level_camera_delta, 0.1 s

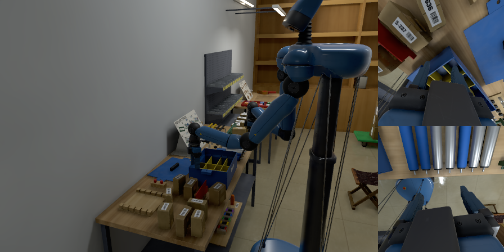R 425 683 1910, -4 100 6, 23 -5 97, 94. L 20 711 1508, 0 100 0, -33 0 94, 55. Base. Camera 1700, -1 30 95, 100 2 0

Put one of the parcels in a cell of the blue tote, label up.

R500500500 L461499470500472500500 B500500500
